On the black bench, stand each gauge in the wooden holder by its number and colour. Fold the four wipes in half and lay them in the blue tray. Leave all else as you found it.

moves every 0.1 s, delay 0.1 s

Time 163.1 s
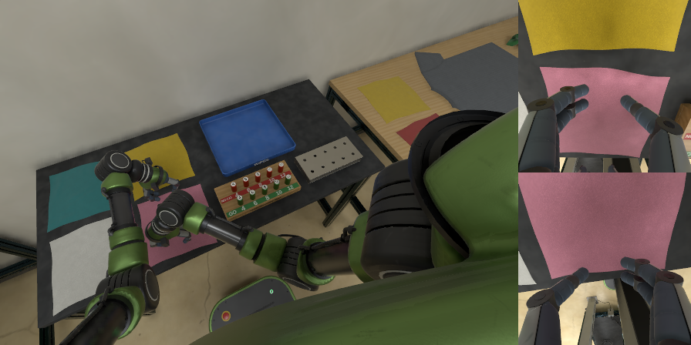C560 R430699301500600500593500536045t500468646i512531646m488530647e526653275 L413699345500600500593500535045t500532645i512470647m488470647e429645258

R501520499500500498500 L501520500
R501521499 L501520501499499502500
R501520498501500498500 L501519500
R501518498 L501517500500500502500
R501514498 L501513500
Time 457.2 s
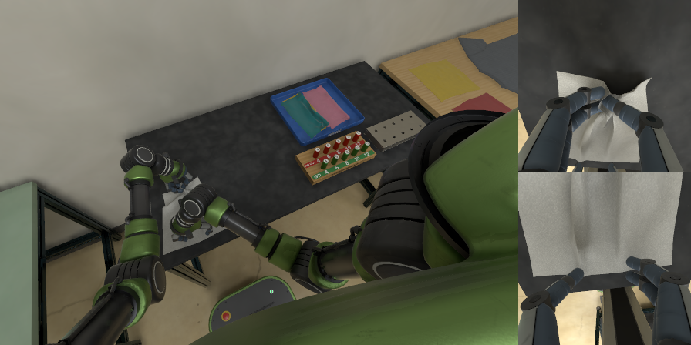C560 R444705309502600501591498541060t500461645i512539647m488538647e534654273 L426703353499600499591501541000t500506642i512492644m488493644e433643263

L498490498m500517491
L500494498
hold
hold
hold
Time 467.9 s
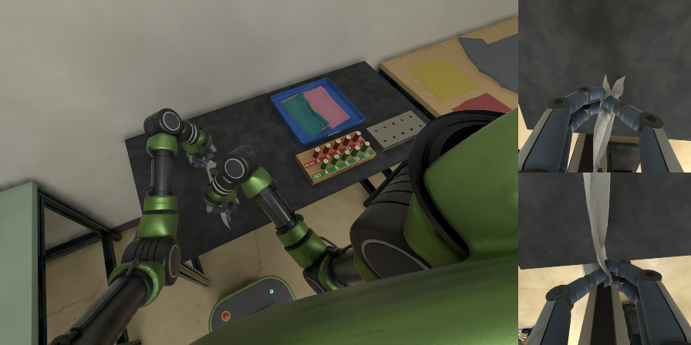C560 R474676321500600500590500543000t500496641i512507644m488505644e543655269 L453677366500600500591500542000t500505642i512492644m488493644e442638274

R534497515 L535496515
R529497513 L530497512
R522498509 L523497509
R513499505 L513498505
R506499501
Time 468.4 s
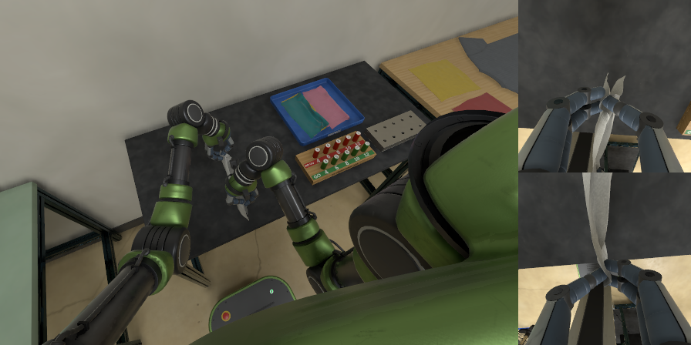C560 R487675327500600500590500543000t500496641i512507644m488505644e544655267 L467676372500600499591501542000t500505642i512492644m488493644e447633279

hold
hold
hold
hold
hold
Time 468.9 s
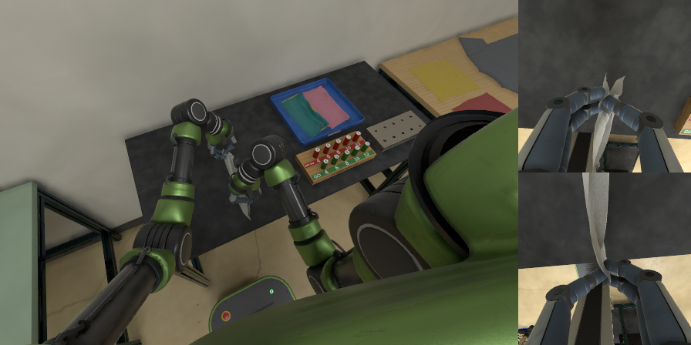C560 R489675328500600500590500543000t500496641i512507644m488505644e544655267 L468675373500600500591500542000t500505642i512492644m488493644e448633280

R499499499 L499500498
hold
hold
hold
hold
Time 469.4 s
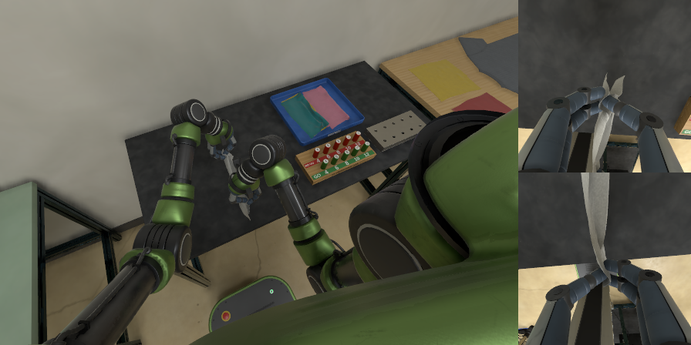C560 R489675328500600500590500543000t500496641i512507644m488505644e544655267 L468676373500600500591500542000t500505642i512492644m488493644e448633280

hold
hold
hold
hold
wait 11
B501498500
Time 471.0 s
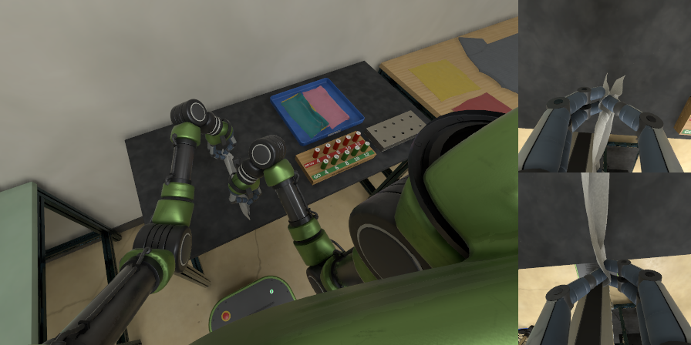C560 R489675328500600500590500543000t500496641i512507644m488505644e544655267 L468676373500600500591500542000t500505642i512492644m488493644e448633280

B506492500
B513483500
B520474499
B526465499
B532457499
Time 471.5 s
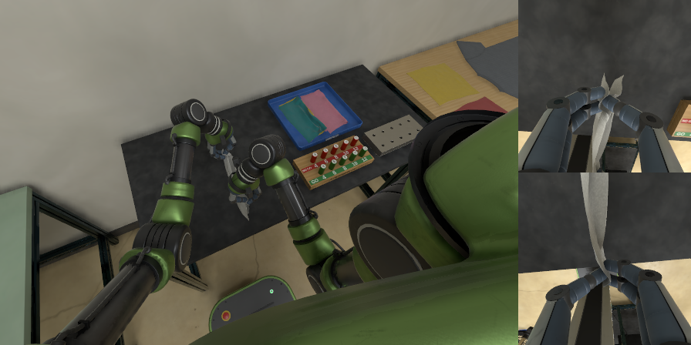C559 R489675329501600500590499543000t500496641i512507644m488505644e544655267 L468675374500600500591500542000t500505642i512492644m488493644e448633280

B536451499
B539447498
B541445498
B542444498
B542445499
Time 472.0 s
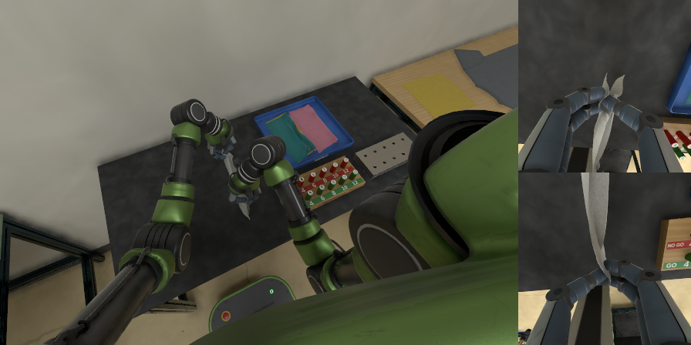C560 R489675328500600500590500543000t500496641i512507644m488505644e542655264 L468676373500600500591500542000t500505642i512492644m488493644e446633277

B540448499
Li500518491 B536452499
B531458498
B526465499
B519474499
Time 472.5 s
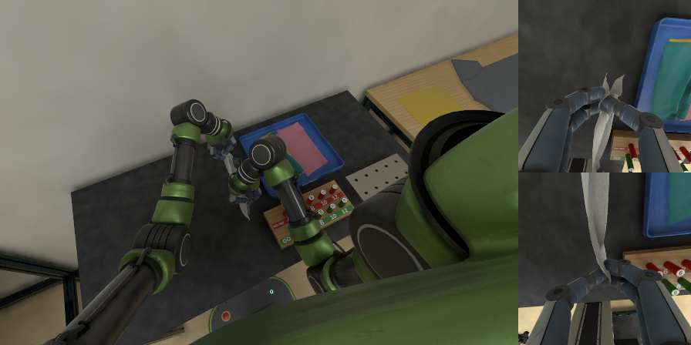C560 R489675327500600500590500543000t500496641i512507644m488505644e543655263 L468676372500600499591500542000t500505642i512492644m488493644e446633276

B512483500
B505492500
B502495500
B501490500
B502481500
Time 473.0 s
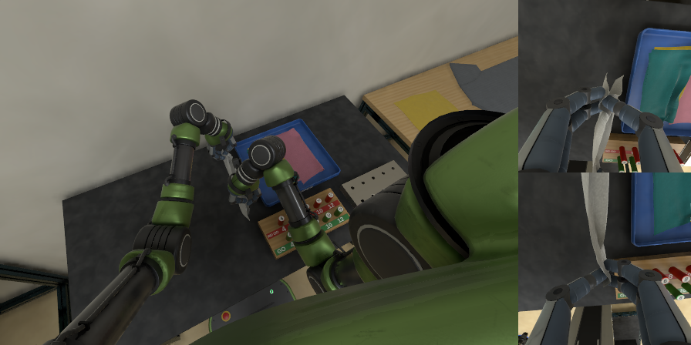C560 R489675327500600500590500543000t500496641i512507644m488505644e544655266 L468675372500600500591500542000t500505642i512492644m488493644e447633279

B503472500
B505464500
B506457500
R502500500 B506451501
B506446501
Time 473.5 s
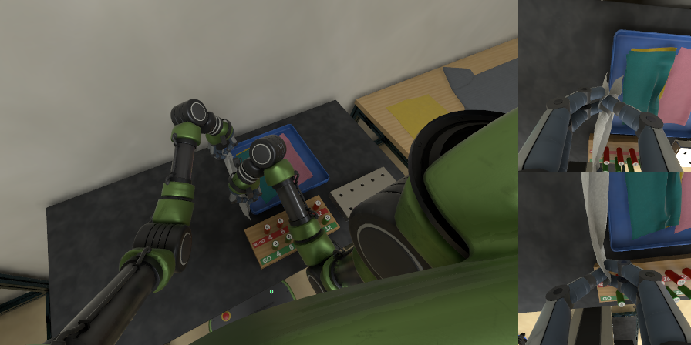C560 R489675328500600500591500543000t500496641i512507644m488505643e542655266 L468676373500600500591500542000t500505642i512492644m488493644e446633278

B507441501
B508437500
B508434500
B508432500
L501499500 B508432501
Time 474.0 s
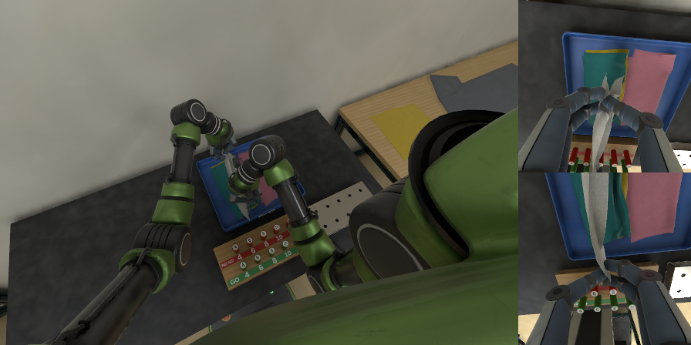C560 R489675328500600500590500543000t500496641i512507644m488505643e542655265 L468676373500600500591500542000t500505642i512492644m488493644e445633278

B508432501
B508434500
B508436500
B507440500
B507445501
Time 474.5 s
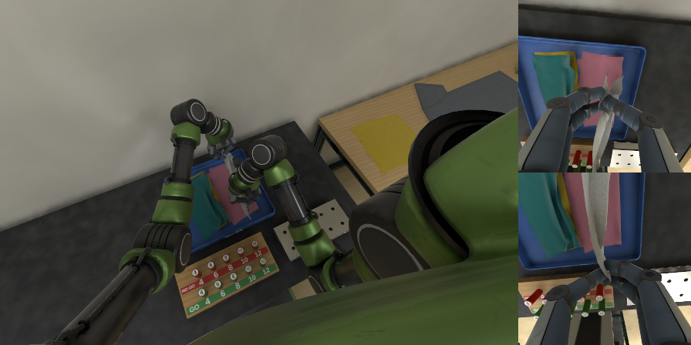C560 R489675328500600500590500543000t500496641i512507644m488505643e541655265 L468675373500600500591500542000t500505642i512492644m488493644e445633278

B506450501
B506456500
B504463500
B504471500
B502478500
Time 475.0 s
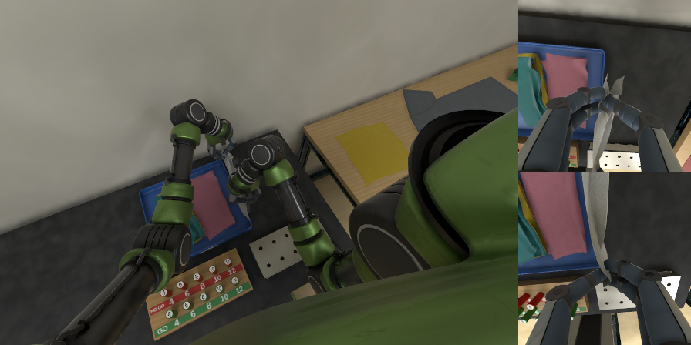C560 R488675327500600500590500543000t500496641i512507644m488505643e542655265 L467676372500600500591500542000t500505642i512492644m488493644e445633278

B502486500
hold
hold
hold
hold
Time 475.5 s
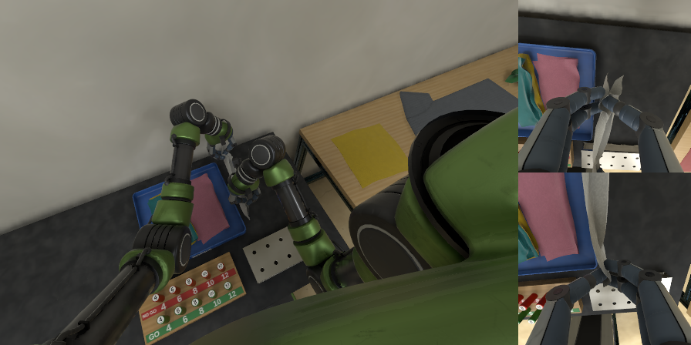C560 R489675328500600500590500543000t500496641i512507644m488505643e544655267 L467676372500600500591500542000t500505642i512492644m488493644e447633279

hold
hold
hold
hold
hold
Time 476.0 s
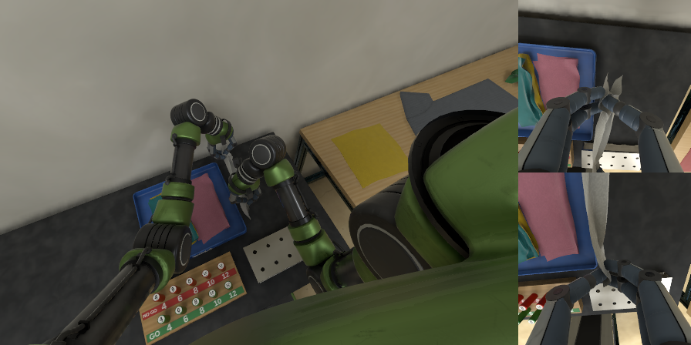C560 R489675328500600500590500543000t500496641i512507644m488505643e544655267 L468675373500600500591500542000t500505642i512492644m488493644e447633280

hold
hold
hold
hold
hold
hold
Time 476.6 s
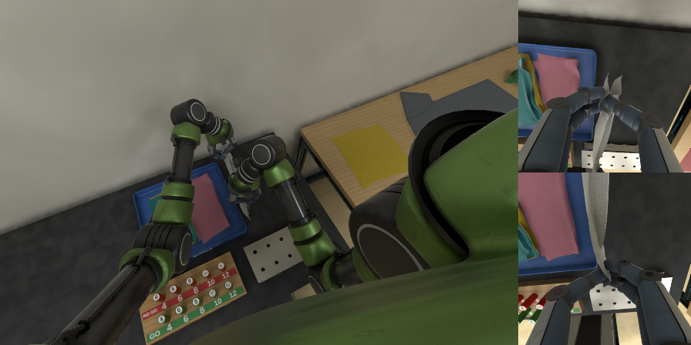C560 R489675328500600500590500543000t500496641i512507644m488505643e544655267 L468675373500600500591500542000t500505642i512492644m488493644e448633280

hold
hold
hold
hold
hold
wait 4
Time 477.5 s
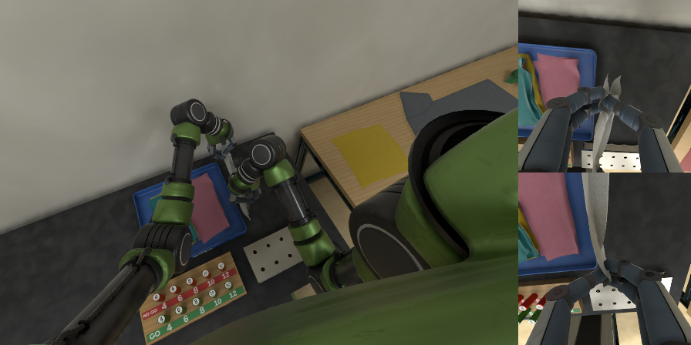C560 R489675328500600500590500543000t500496641i512507644m488505643e544655267 L468675373500600500591500542000t500505642i512492644m488493644e448633280

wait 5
R498503498 L498502498
R495507497501500499500 L495506497501500499500
R491512496 L491512496
R488516495501500498500 L488516495501500498500
R487518495501500498500 L486518494501500498500
R487519494501500498500 L485519494501500497500
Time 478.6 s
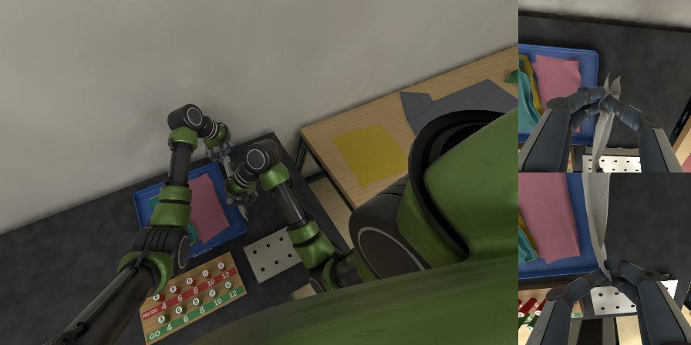C560 R486680327502600501590498543000t500496641i512507644m488505643e545655266 L465680372501600501591499542000t500505642i512492644m488493644e446634278

R487519495502500498500 L486519494
R486519494502499498500 L486519495502499498500
R486519494501499498500 L486519494502499498500
R486518494501500498500 L485519493502500497500
R485517493501500498500 L485516493501500497500
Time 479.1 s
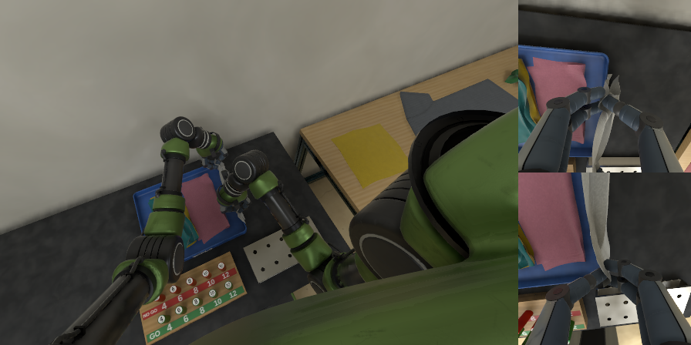C560 R480688325505600502590494543000t500496641i512507644m488505643e545655266 L459688370505600503590495543000t500505642i512492644m488493644e443637275

R485515493502500497500 L484514493501500497500
R484513492502500497500 L484512492502500497500
R484511492502500497500 L484511492502500497500
R484510491502500497500 L484510491502500497500
R484510491502500497500 L484510491502500497500
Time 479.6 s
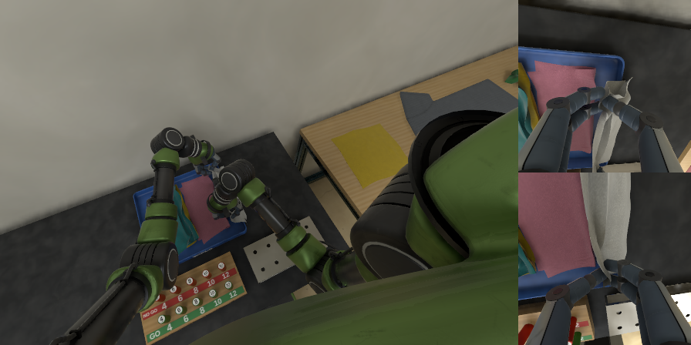C560 R474695323510599505590489543000t500496641i512507644m488505643e544655267 L453694367510599505590489543000t500505642i512492644m488493644e440639271

R484510491502500497500 L484510491502500496500
R484510491502500497500 L484510492502500496500
R484509492501500497500 L484510492501500496500
R484509492501500497500 L484510491501500497500
R485509492501500497500 L485509491501500497500
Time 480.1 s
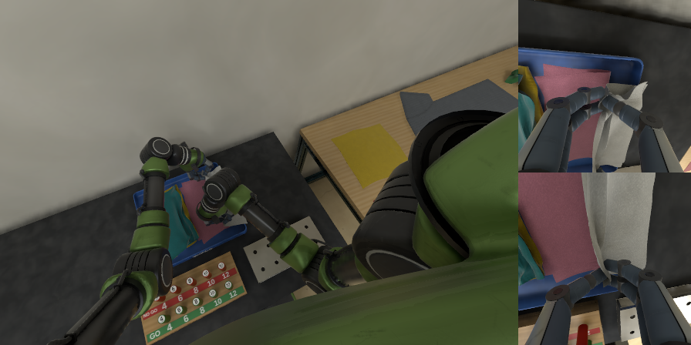C560 R467699319515599507589483542000t500496641i512507644m488505643e542655270 L446699364515599507589483542000t500505642i512492644m488493644e437641268

R486509491502500497500 L486508491502500497500
R486507492 L486507492
R487506492501500498500 L487506493501500498500
R488505493501500498500 L487505493501500498500
R488505493 L488505493501500498500
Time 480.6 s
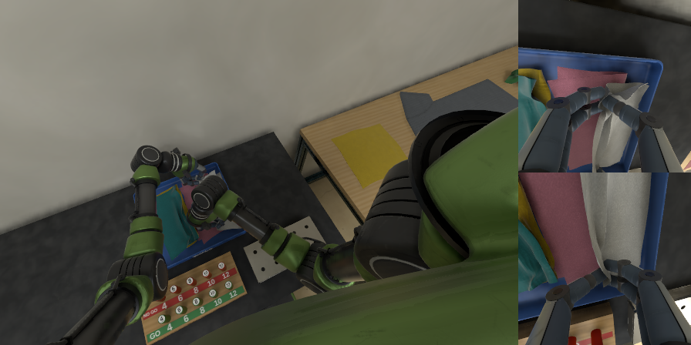C560 R461703316519598509588479542000t500496641i512507644m488505643e538654272 L440702361519598509588479542000t500505642i512492644m488493644e434642265

R488505493501500499500 L488506493501500498500
R488505493501500498500 L488505493501500498500
R488505493501500498500 L488505493501500498500
R488505493501500498500 L488505493501500498500
R489504495501500499500 L489504494
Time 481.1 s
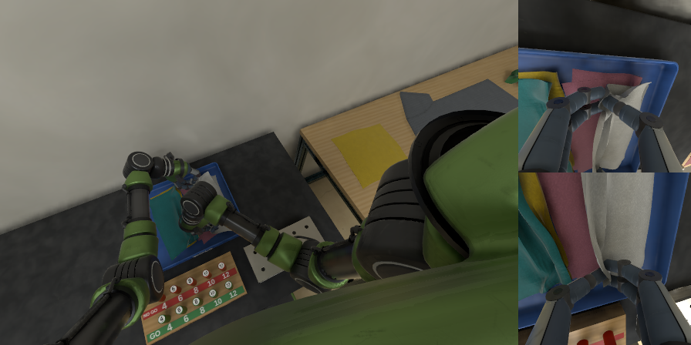C560 R456705314522597510588476542000t500496641i512507644m488505643e535654273 L434705358522597510588476542000t500505642i512492644m488493644e432643263

R492503496501500499500 L492503496501500499500
hold
R499500498
hold
L501499499
hold
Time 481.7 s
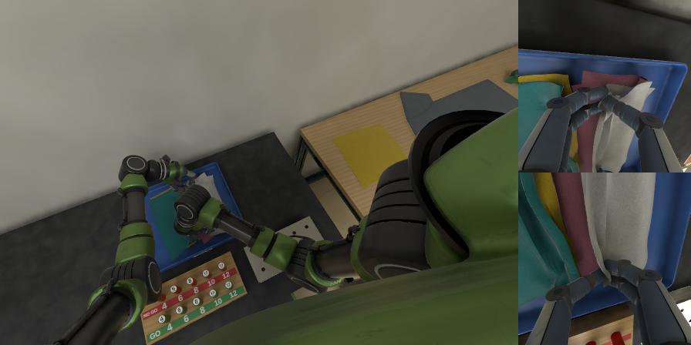C560 R453706313523597511587474541000t500496641i512507644m488505643e532654274 L432706357523597511587474541000t500505642i512492644m488493644e431643262

hold
hold
hold
R501500500
hold
hold
hold
L501499499
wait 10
R499499498499500501500 L499498499499500501500
R497498497499500503500t500513493i500488494m500490495 L497498498498500503500t500486492i500512495m500511495
R496497497498500505500t500497500i500502499m500504500 L496497498498500504500t500502500i500498500m500497500
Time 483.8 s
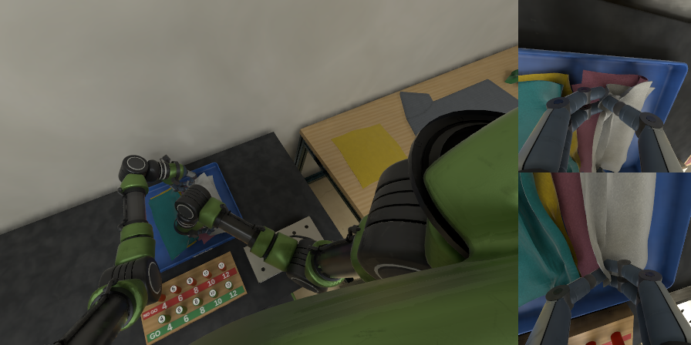C560 R453706312523597511587475542000t500496641i512507644m488505643e532654274 L432706357523597511587475542000t500505642i512492644m488493644e431643262

R496498497498500505500t500482504i500515502m500516503 L496498497498500505500t500517503i500486502m500485502
R495498496498500504500t500479504i500517502m500519503 L494498496498500504500t500520503i500483502m500482502
R493499495498500503500t500482504i500515503m500516503 L493498495498500504500t500518503m500485502
R491499495499500503500t500492501i500507501m500508501 L491498495t500508501i500493501m500493501
R491499495499500503500m500502500 L491498495499500503500
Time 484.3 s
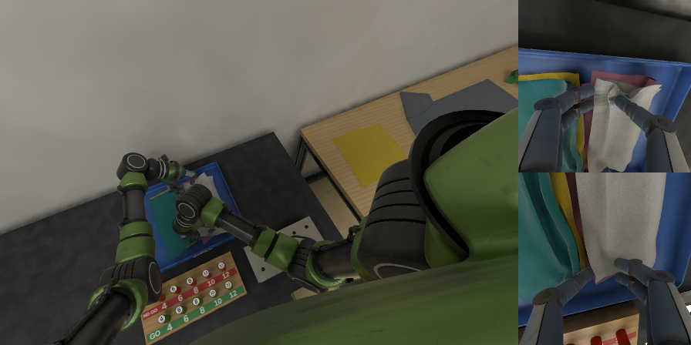C560 R450706311517598508589481542030t500475645i512523646m488523647e533654274 L429706356517598508589482542031t500524645i512477646m488477646e431643262

R491498495499500503500 L491499494499500503500
R491498495499500503500 L491498494499500503500
R491497495498500503500 L492497494498500503500
R491496495498500504500 L492495495498500504500
R492494495498500505500 L492494495498500505500
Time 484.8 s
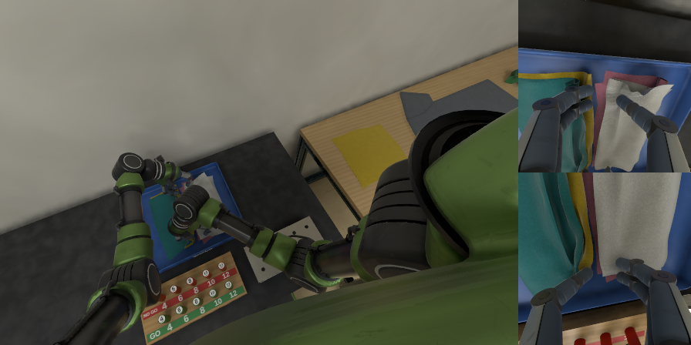C560 R446705309513599506589486543032t500474645i512524646m488524646e532654274 L425705354513599506589486543033t500525645i512476647m488476647e430644262

R493491495498500505500t500495500i500505500m500505500 L493492496498500505500t500505500i500495500m500495500
R496487496498500505500t500494500i500507500m500507500 L495488497498500505500t500506500i500494500m500494500
R498483498498500505500 L498482498497500505500
R501479499498500505500i500503500 L501478499498500505500
R503477500498500504500 L503476500498500504500
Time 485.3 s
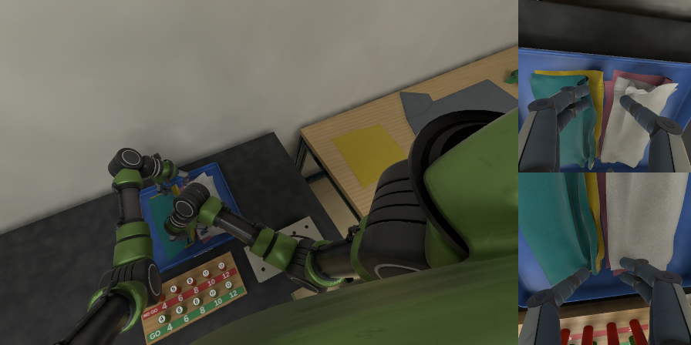C560 R443700308505600503590494543044t500469645i512530646m488530647e532654274 L422700353505600503590494543044t500531645i512470647m488470647e431644261

R504475501498500504500 L504475500498500504500
R503477501498500503500 L503476501498500503500
R503484500 L502483500
R501492499499500501500 L501491500
R501497500
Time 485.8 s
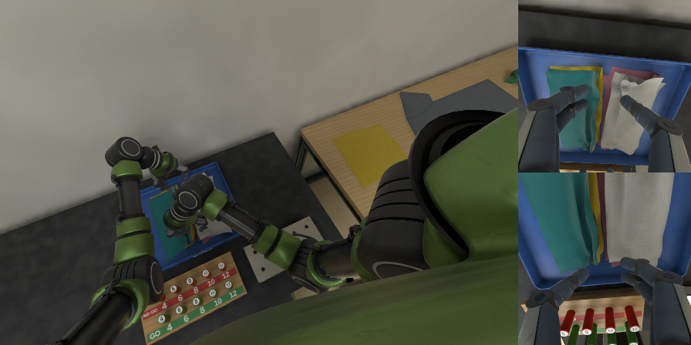C560 R444691308500600500590499543045t500469645i512530646m488531647e533654274 L422691353501600500590499543045t500531645i512470647m488470647e432643263

hold
hold
R505498501t500495500i500505500m500504500 L503500500500500501500t500496500i500504500m500504500
R510495502t500487500i500513500m500513500 L504502500t500489500i500512500m500512500
R516492505t500479500i500521500m500521500 L506505501t500489500i500512500m500512500
R521490507t500475500i500526500m500526500 L507507501t500489500i500512500m500512500
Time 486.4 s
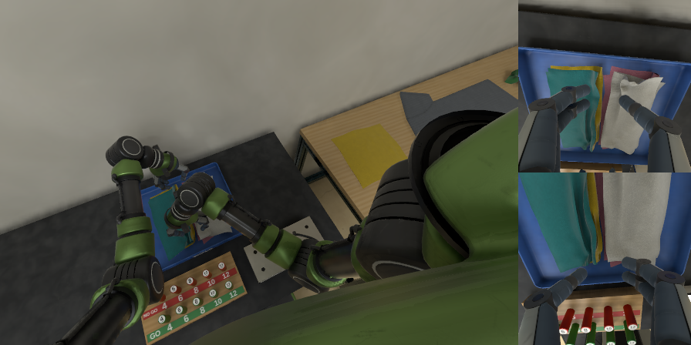C560 R445691309500600500590500543054t500464645i512535647m488535647e534654274 L423691353500600500590500543037t500527645i512474647m488474647e432643263

R524489508t500474500i500523500m500527500 L508508502t500496499i500504499m500503499
R525488509t500479501i500524500m500523500 L508508502t500487495i500511496m500510496
R526488509m500515499 L508507502t500499500i500502500m500502500
R525488509t500492499i500509499 L508507502t500491497i500508498m500509498
R525488509t500496499 L509508502t500503503i500498502m500498502
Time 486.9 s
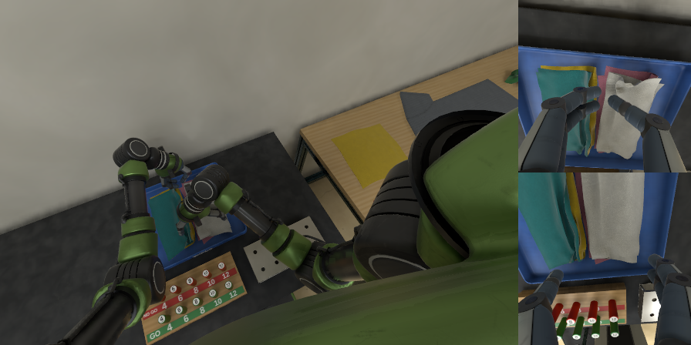C560 R455686312500600500590500543126t500429646i512572647m488572647e538654272 L426695354500600500590500543008t500513643i512488645m488487645e433643263

R525489508 L508508502t500496499i500504499m500503499
R525489509 L508508502t500504503i500496502m500496502
R525489509 L507508502i500497501
R526490509 L507508502m500497501
R526490509 L506508501
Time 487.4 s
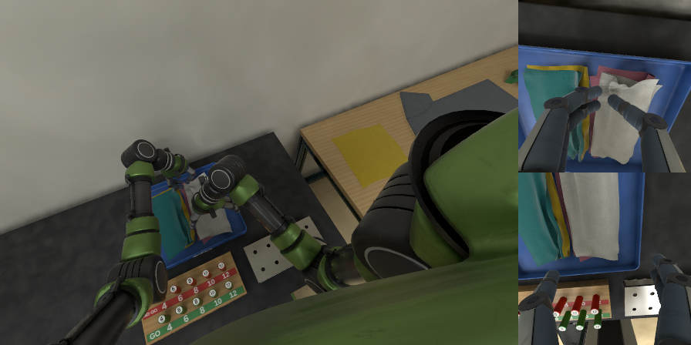C560 R465681317500600500590500543126t500425645i512574646m488573647e542655270 L429699355500600500590500543010t500514645i512487646m488487646e434643264

R527490509 L505509500t500501500
R529490509 L504509500
R530492510 L502509500
R530492510 L501508499
R529493510 L500508499
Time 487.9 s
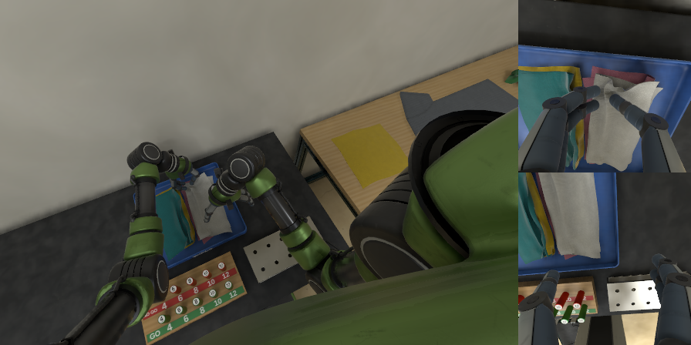C560 R477677321500600500590500543126t500425645i512574646m488573647e544655267 L431703356500600500590500543013t500516646i512486647m488486646e435643264

R529493510 L500508499
R529493509 L500509499
R529494509 L500509499
R525494507 L500507499
R519496505 L501506499
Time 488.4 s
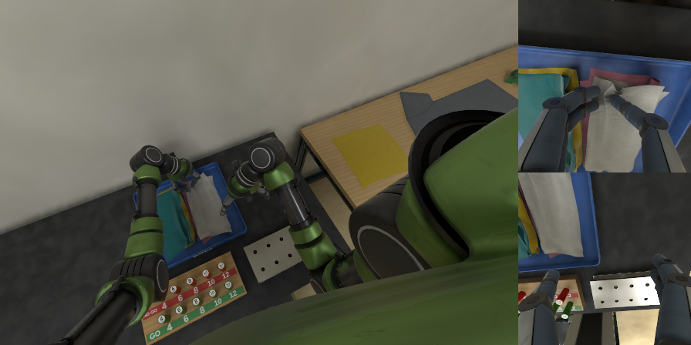C560 R490674326500600500590500543126t500425645i512574646m488573647e545655265 L431706356500600500590500543013t500515646i512486647m488486646e434643264

R511497503
hold
hold
hold
L500500499
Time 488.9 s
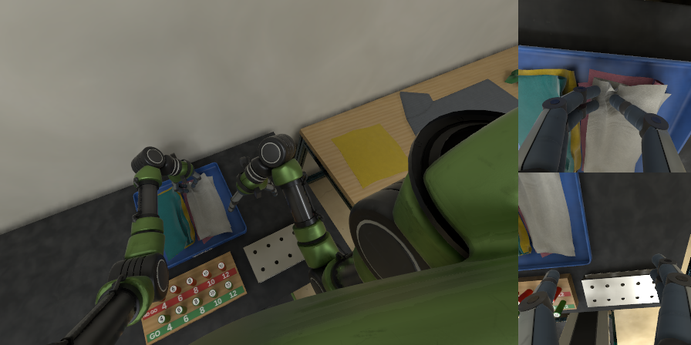C560 R495673327500600500590500543126t500425645i512574646m488573647e545655265 L431708356500600500590500543013t500515646i512486647m488485646e434643265

L500501499t500503500i500497500m500498500
L501501499
L502501500t500504500i500495500m500496500
L503500500t500505500i500494500m500496500
L503500500t500506500i500493500m500495500
L503500500t500507500i500493500m500494500
L503500501t500508500i500492500m500493500
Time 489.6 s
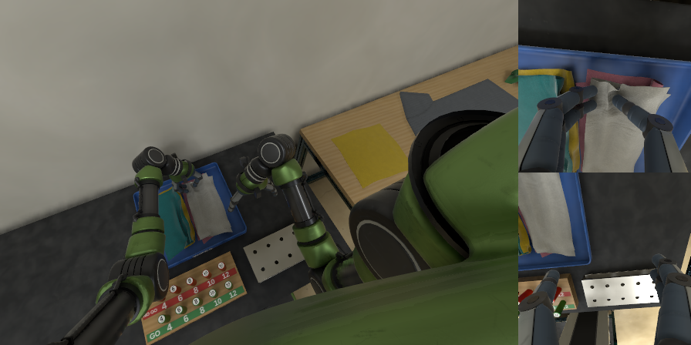C560 R494673327500600500590500543126t500425645i512574646m488573647e545655265 L432708357500600500590500543022t500520645i512481646m488481646e435643265

L504500501t500508500i500492501m500492501
L504500501t500509500i500491501m500491501
L504500500m500492500
L503500500t500508500i500492500m500490500
L503500500
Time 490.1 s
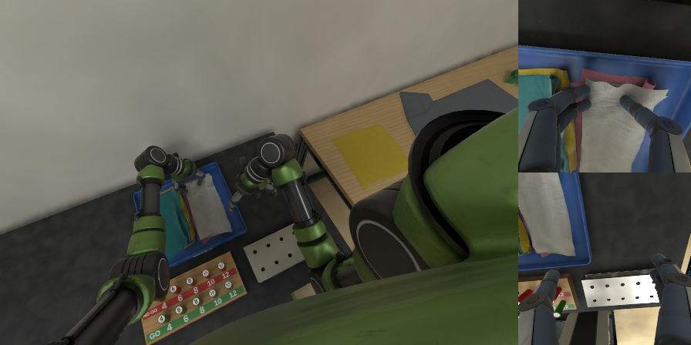C560 R494673327500600500590500543126t500425645i512574646m488573647e545655265 L433708357500600500590500543043t500531645i512471646m488472646e435642266

L503500501t500506500i500493500m500492500
L504500501t500503500i500497500m500497500
L504500501t500499500i500501500m500501500
L504500500
L503500500t500501500i500499500m500499500
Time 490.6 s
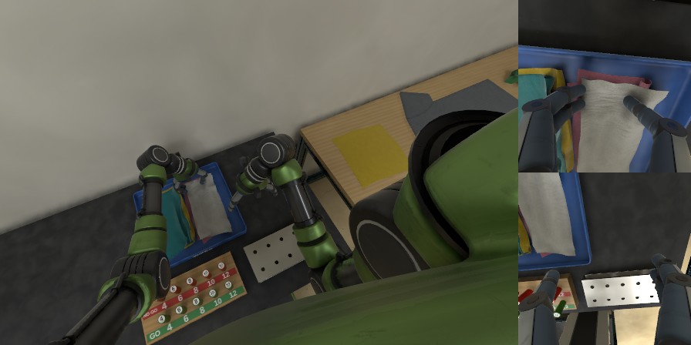C560 R494673327500600500590500543126t500425645i512574646m488573647e545655265 L435708358500600500590500543053t500535645i512466646m488465646e436642266

L503500501t500503501i500497501m500497501
L503500501t500505501i500495501m500495501
L504500501t500507501i500494501m500494501
L504500501i500494500m500495500
L504500501t500511500i500493500m500491500
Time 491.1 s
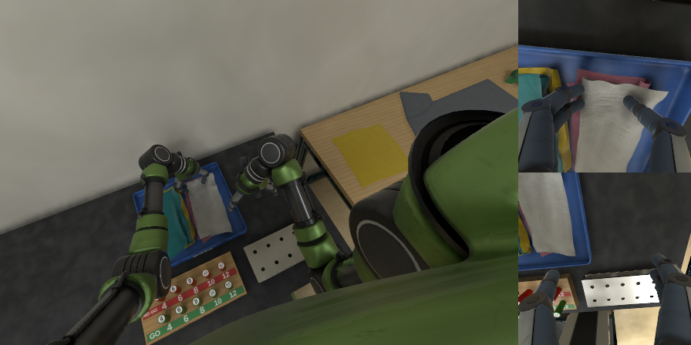C560 R494673328500600500590500543126t500425645i512574646m488573647e545655265 L436708359500600500590500543056t500536645i512463647m488464647e436642267

L503500501m500494500
L503500501t500510500i500493500m500493500
L503500500t500508500m500496500
L503500500i500499500
Lm500501500
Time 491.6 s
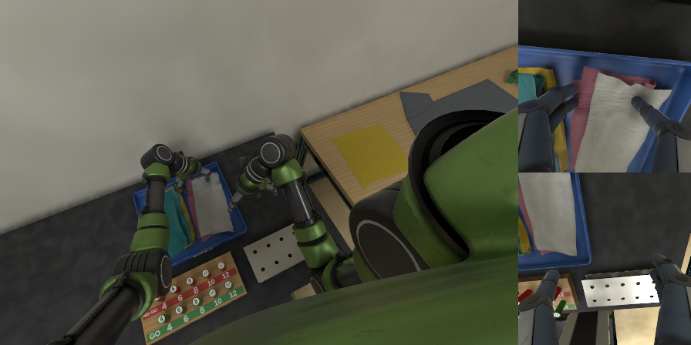C560 R494673327500600500590500543126t500425645i512574646m488573647e545655265 L437709359500600500590500543078t500549646i512454647m488455647e436642267

Lt500500499i500502500
L500499499
Lt500498500
Lt500497501
Lt500496501
Lt500496500
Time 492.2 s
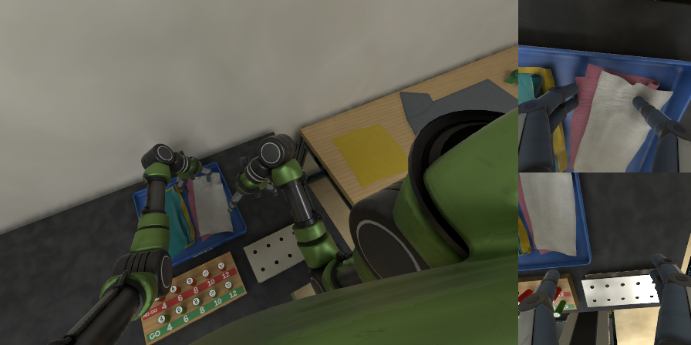C560 R494673327500600500590500543126t500425645i512574646m488573647e545655265 L438709359500600500590500543077t500549645i512455647m488455647e436642267

hold
Lt500497500
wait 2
L500497499
L500494499
L500490499t500501500
L500487499t500505500i500496500m500496500
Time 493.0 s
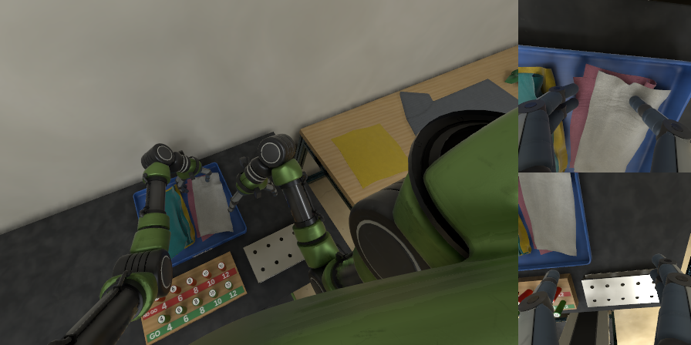C560 R494673327500600500590500543126t500425645i512574646m488573647e545655265 L438708359500600500590500543072t500544646i512455647m488455647e436642267

L500484499t500513500i500488500m500488500
L500482498t500521500i500480500m500480500
L499477497t500524500i500476500m500476500
L498472494t500515500i500485500m500485500
L497468493t500510499i500490499m500490499
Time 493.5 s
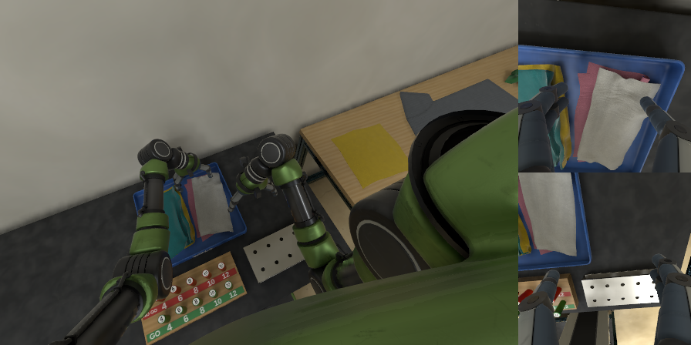C560 R494673327500600500590500543126t500425645i512574646m488573647e545655265 L438701359500600500590500543112t500565646i512436648m488436647e437642266

L495467490
L492468484500499500500
L487471477500497500500t500501500
L480476468499495500500
L475482461499493499500
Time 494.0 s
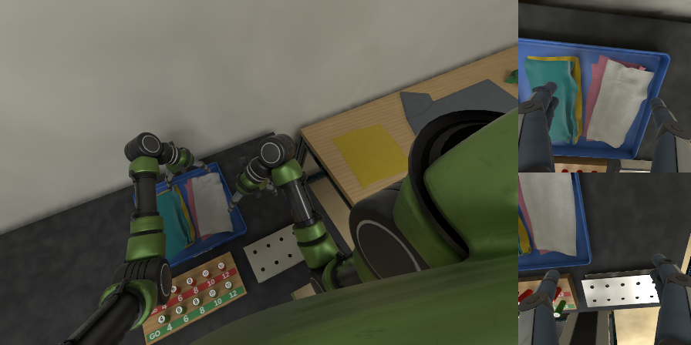C560 R494673327500600500590500543126t500425645i512574646m488573647e545655265 L435688354500600501590500544126t500575645i512426647m488426646e436644262

L471487456499492499500
L470489454500492500500
L470490453500492500500
L471490453499492500500
L471490454499492500500
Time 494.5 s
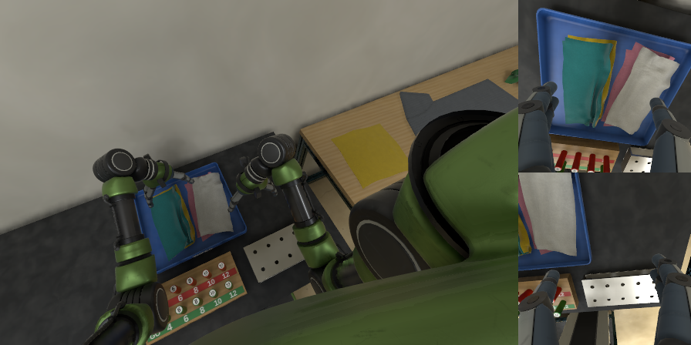C560 R495673328500600500590500543126t500425645i512574646m488573647e545655265 L423682337500600501584499554126t500575645i512426647m488426646e435650248

L471490454499492501500
L470490454500492501500
L470491454499492500500
L470490454499492500500
L470490454499492500500
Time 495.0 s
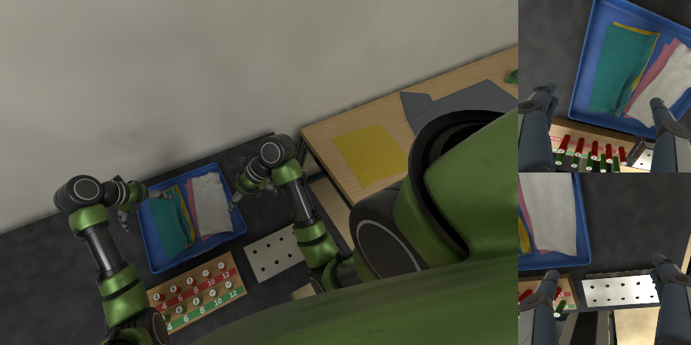C560 R494673328500600500590500543126t500425645i512574646m488573647e545655265 L410678317500600501577499564126t500575645i512426647m488426646e436653235

L471490454499492501500
L471490454499492501500
L471491454499492500500
L471490455500492500500
L476492461500493500500
